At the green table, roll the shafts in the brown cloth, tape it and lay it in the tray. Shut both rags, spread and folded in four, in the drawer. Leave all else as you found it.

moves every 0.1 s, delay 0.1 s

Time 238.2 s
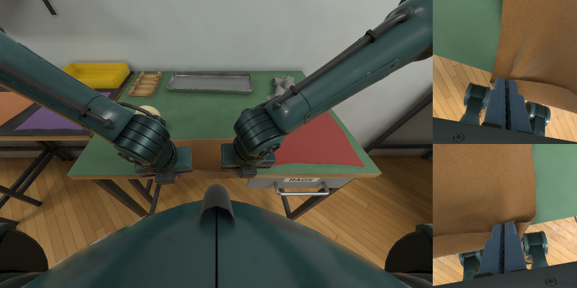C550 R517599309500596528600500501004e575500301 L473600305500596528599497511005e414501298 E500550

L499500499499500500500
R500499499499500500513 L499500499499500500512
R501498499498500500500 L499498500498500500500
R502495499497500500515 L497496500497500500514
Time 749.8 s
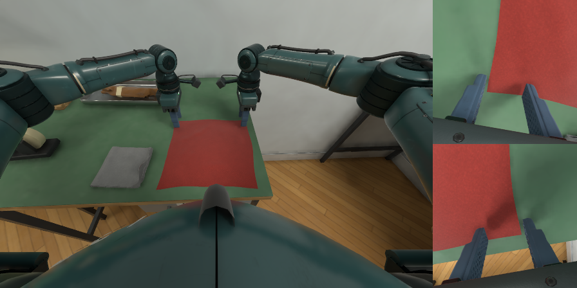C550 R526603363501600497498503600044e578540312 L464604362500600497504497400045e412542309 E500550

R500503500 L500504500
hold
hold
L500500500
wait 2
R500501500 L500501500
R500502500 L500502500
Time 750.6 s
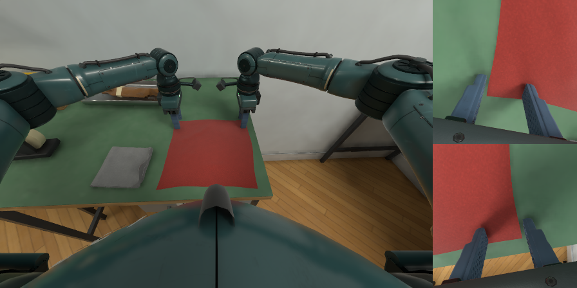C550 R526604363500600497498503600044e578540312 L464605362500600497504497400045e412543309 E500550

R500504500 L500503500
R500504500 L500504500
R500504500 L500504500
R500504500 L500503500
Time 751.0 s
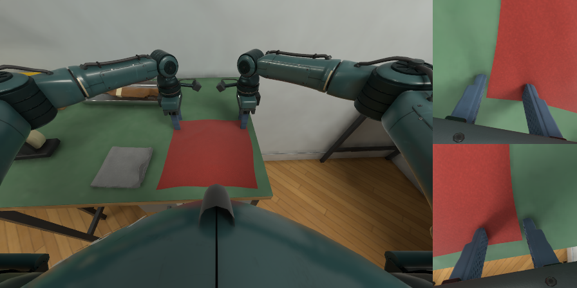C549 R526605364500600497498503600044e578541312 L464606362500600497504497400045e412544310 E500550

L500504500
R500505500
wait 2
L500505500
R500504500500500500500
L500504500
hold
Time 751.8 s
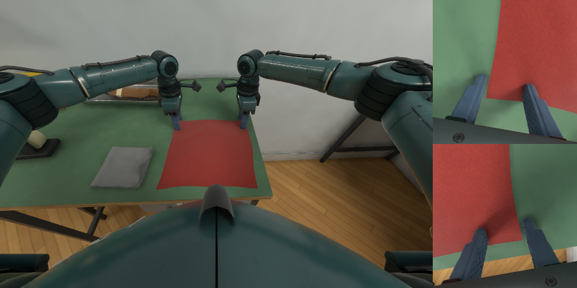C549 R526605364500600498498502600044e578541312 L464606362500600497504497400045e413544310 E500550

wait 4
L500504500499500500500
hold
R500505500
hold
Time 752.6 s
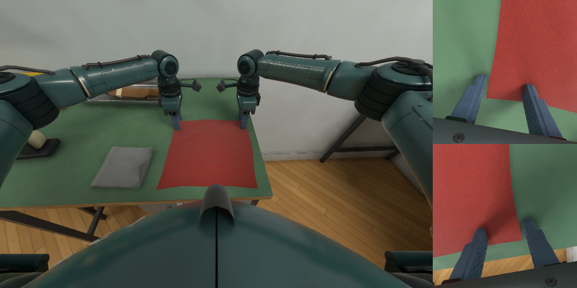C549 R526605364500600498498502600044e578541312 L464606362500600497504497400045e413544310 E500550

hold
R500504500
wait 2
R500504499500500500494 L500504499499500500493
R500504498 L500504498
R501504497499500500493 L500504496499500500489
R501504496 L500504495
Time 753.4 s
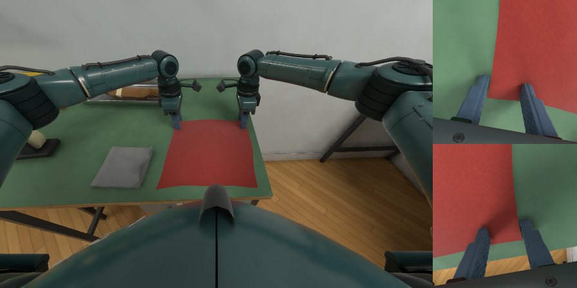C549 R526605363500600498498502600034e578541312 L464606361500600497504497400034e412544310 E500550

R501504496499500500494 L500504496499500500494
R500504496 L500504496
R500505497499500500494 L500504497498499500494
R500505496 L500504496
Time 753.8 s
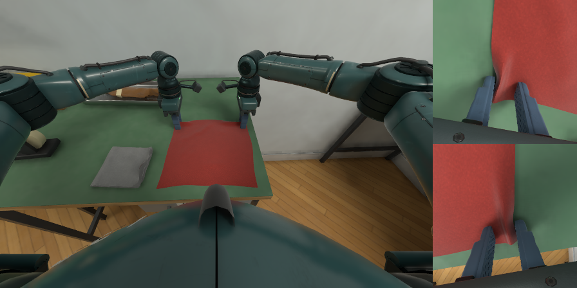C549 R526605362500600497498503600022e579541312 L464606360500600495504495400022e412544310 E500550

R501504496499500500494 L500504497498500500494
R501504495498500500500 L500504496
R501505496498500500493 L500504495498500500493
R500504494498500500493 L500504492498500500493
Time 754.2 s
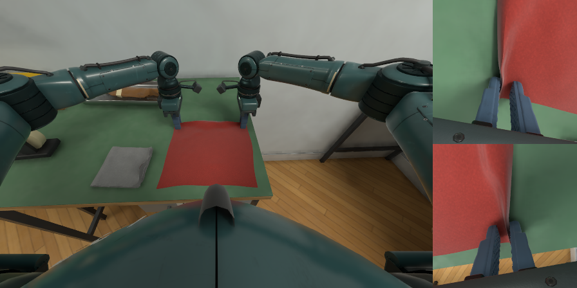C549 R526605360500600495498505600010e580541312 L465606358500600493504493400011e412544309 E500550

R500505493 L499504493
L499504496499500500495
R501504498
hold
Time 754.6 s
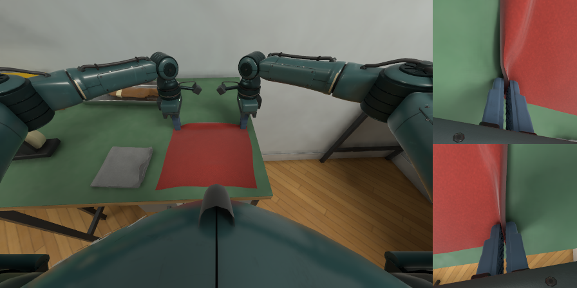C549 R526605358500600494498506600005e581541311 L465606356500600492504492400003e411544309 E500550

hold
R501505499
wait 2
R501502499 L499502500500500500500
R501499499500500499500 L499498499501501500500
R500492498500500499495 L499491498502501500500
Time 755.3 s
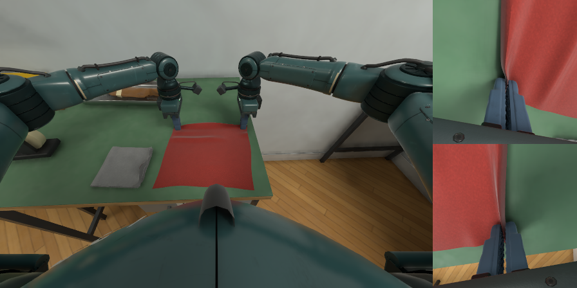C549 R526605358500600494498506600004e581541311 L465606356500600492504492400002e410544309 E500550

R500486495501500499500 L499485496502501500500
R499483491 L499483493502501500500
R499485488502501500500 L499485490502501500500
R499486487502501500500 L498486488502501500500
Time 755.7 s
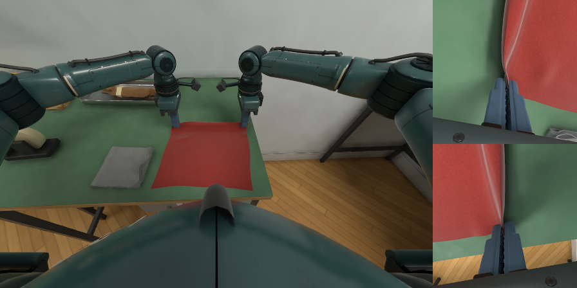C550 R526599355501600495498505600002e584537310 L464600354500600496502496400002e407541307 E500550

R500485487502501500500 L499486487502501500500
R500485486502501500500 L499486488502501500500
R500486486502501500500 L499486488502501500500
R499486487 L499486488502501500500
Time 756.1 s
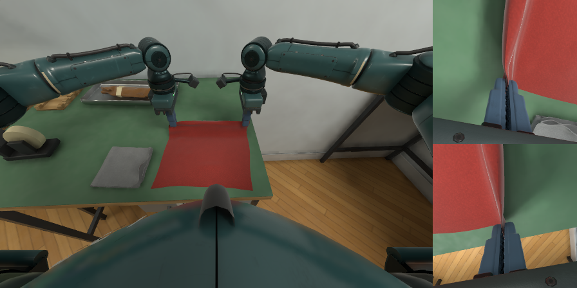C550 R526593349501600499499501600002e588534308 L464594348500600499500499400002e403538305 E500550

R499486487501501500500e506488496 L499486487
R499487486502501500500e506489496 L499487487501500500500
R500486486502501500500 L499487487502501500500
R500487485502501500500 L499487487502501500500
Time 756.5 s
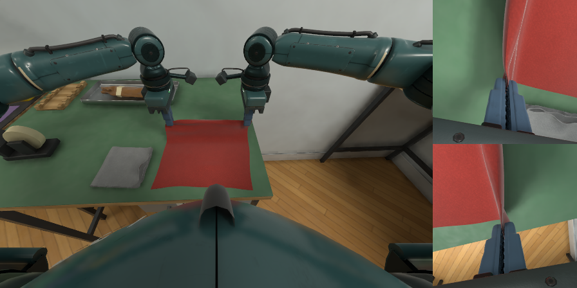C550 R525587343501600502501498600002e591530306 L463588343500600502500502400002e399536302 E500550

R499489484502501500500 L499489486502501501500e494491495
R499491483502501499500 L498491485502501501500
R499492482502501500500 L499492484502501500500
R499495482502501500500 L499496483502501500500
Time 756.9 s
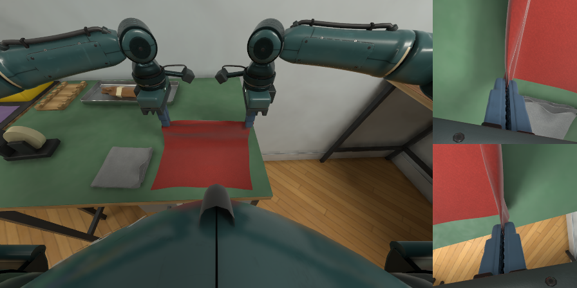C550 R525582336501600505502495600002e594528304 L463583337500600505498505400002e396533300 E500550

R499499481502501500500 L498499483502501500500
R499504481501501500500 L498503483501501500500
R498507482501501500500 L498507483501501500500
R498509483501501500500 L499510484501501500500
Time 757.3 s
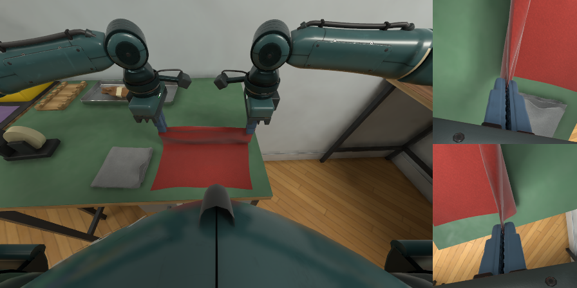C550 R524583328501600508503492600002e596528303 L462583329500600508497508400002e392534297 E500550

R499511483501501500500 L499511485501501500500
R499512484 L499513485
R499513485e500502500 L499514486501500500500
R499514486501500500500 L499514486
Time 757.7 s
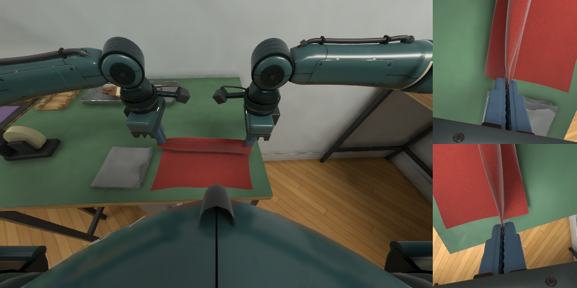C550 R523587321501600509504491600002e596529303 L462588322500600509495509401002e390536295 E500550

R499513486 L499513486501500500500
R500514485501500500500 L499513486501500500500
R499514486 L498514486501500500500
R499513486501500500500 L499514487501500500500
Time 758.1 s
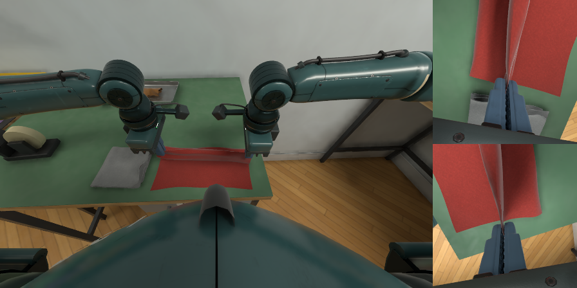C550 R523593314501599510504490599002e597531303 L461594316500599511496511401002e388539293 E500550

R499512487 L499513488e497502497
R500509490501500500500 L499509490
R500505494 L499505494501500500500
R500502497 L500503497
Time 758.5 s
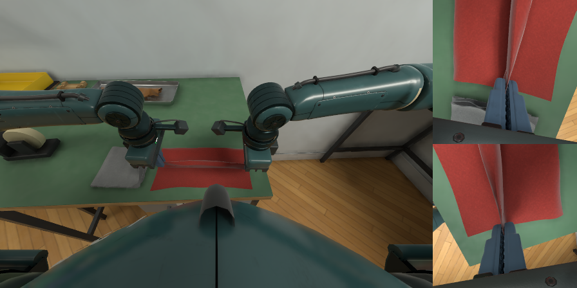C550 R522598309501599511504489599002e596533304 L461598312501599512496512401002e387540292 E500550

R500501499
L500500500
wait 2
R500501500 L500500499
R499501499501500500500 L499501497
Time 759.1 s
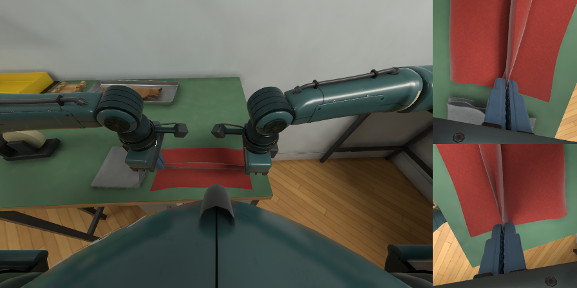C550 R522598309501599511504489599002e596533304 L461599311501599512496512401002e387540292 E500550

R498502497502499500500 L499503494501499500500
R498503495502499500500 L498503492502498500500
R498504495502499500500 L498503491502498500500
R497505495502498500500 L498504491502499500500
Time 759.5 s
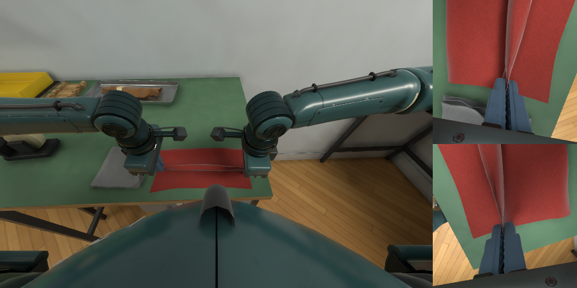C550 R522599307501599514503486599002e595534304 L460600308501599514497514401002e386541291 E500550

R497505494502498500500 L498505491501499500500
R498505494 L499505491501498500500
R498506494501499500500 L499506491
R499506494 L499506492500499500500
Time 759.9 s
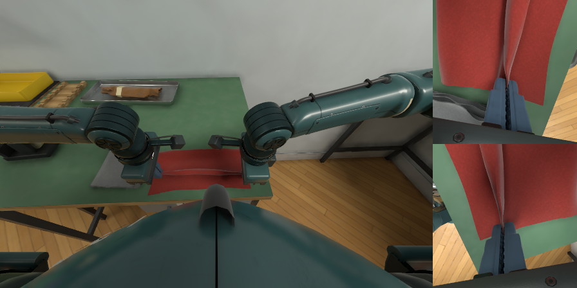C550 R521601305500599516501484599002e593535305 L460602304500599516499516401002e385542290 E500550

R499504496500499500500 L499505494
R500503497 L500503496
L500501498
hold
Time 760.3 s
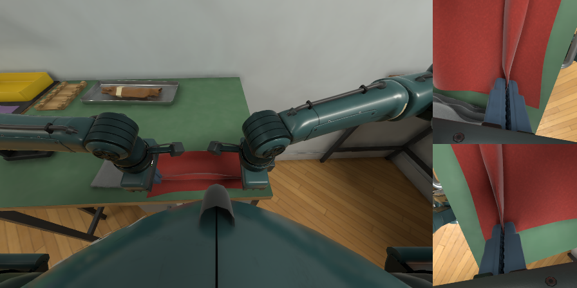C550 R520603303500599516500484599002e593536306 L459604302500599515500515401002e385543289 E500550

hold
R499500500499500500510 L500500500499499501510
R499500499498499500508 L499500499498499500508
R500500497497499500500 L499501498497499500500
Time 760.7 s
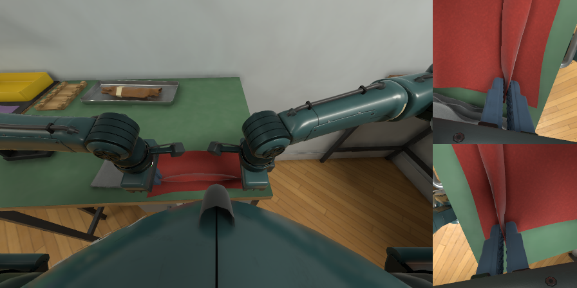C550 R520603303500599514499486599010e593536306 L459604302500599514501514401010e385543290 E500550

R500500496495499500509 L500501496495498500509
R500500496494498500500 L500501496494498500500
R500500496493498500511 L500501495494498500511
R500500493491499500500e501499499 L500501492491498500500
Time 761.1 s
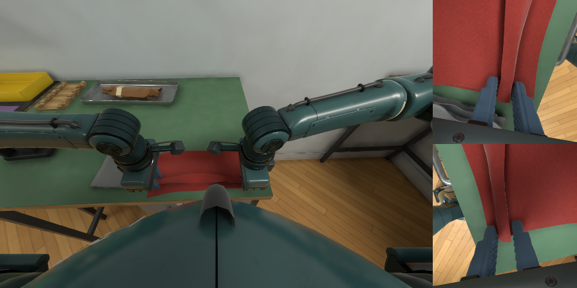C550 R520603301500600506497494600022e594537305 L459604300499600506504506400022e385543290 E500550

R500500489489499500500 L500501489489499499500
R500500488491499499500 L500501487491500499500
R500499488494500499500 L500500486494500500500
R501498489497500500500 L501498487e501497501
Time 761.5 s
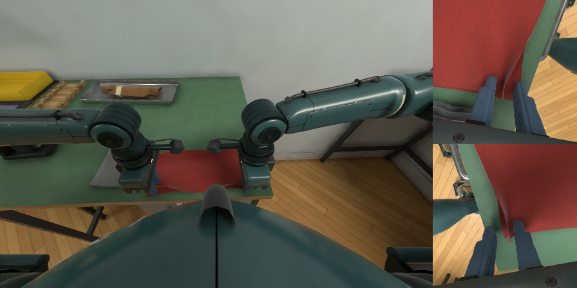C550 R520602297501600493496507600022e594536305 L459604295500600493505493400022e385543290 E500550

R501495490 L501495489499500500500e500495500
R500492494 L500492494e501493500
R499490499 L500489498501500500500e500493500
R500489502501500500500 L500487502e500494500
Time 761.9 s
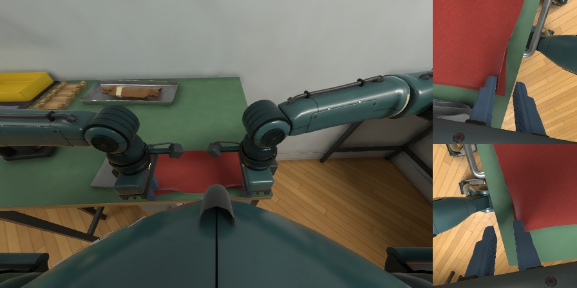C550 R520600294500600492496508600022e594535305 L459601292500600493505493400022e385541290 E500550

R499488504502500500503 L500488505502500500503
R499489506502501500500 L500490507502500500500
R498490508502501500505 L501490508502501500500
R498490508503501500500 L501490509502501500500
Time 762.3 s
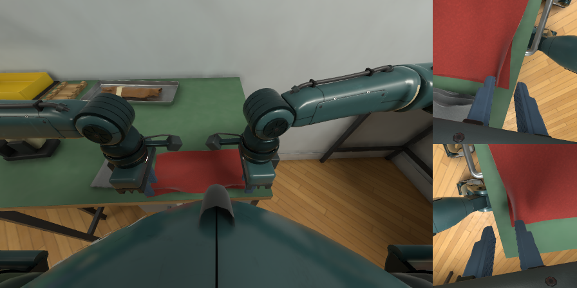C550 R520595296500600495497505600027e594532305 L459596294500600496504496400025e385539290 E500550

R498490508503500500500 L500490509502501500504
R498491508502500500500 L500490508503500500500
R498492507502501500503 L501491508503500500500
R499494506 L501494506
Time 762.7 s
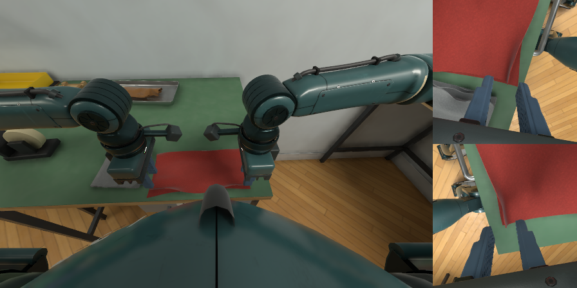C550 R519591300500600499498501600030e593530305 L460592298500600500503500400029e385537290 E500550

R499496504501500500500 L500496504
hold
hold
R500500500 L500500500
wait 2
R500502502500500500496 L500502502500500501497
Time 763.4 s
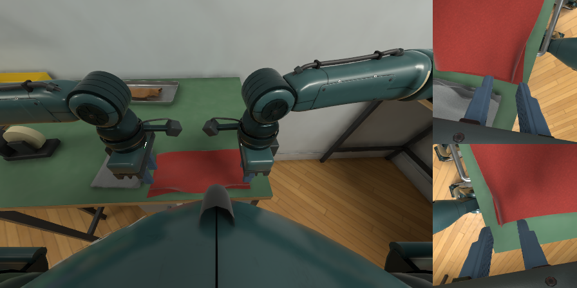C550 R519590301500600500498500600030e593529305 L460591299500600500503500400029e385537290 E500550

R500505504500500500487 L500505504500500501489
R500510508 L499510506
R500513511499499500491 L499513508499500499490
R500515511 L499515510
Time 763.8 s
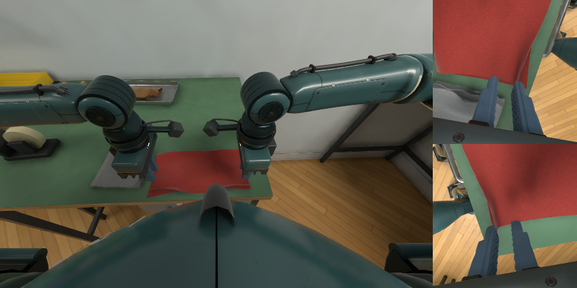C550 R519594304500600499497501600008e593532305 L459595302499600499503499400009e386539291 E500550

R500516511499499500491 L499516510499500500491
R500517509 L499517507
R500517507 L499518505
R500513504 L500513503
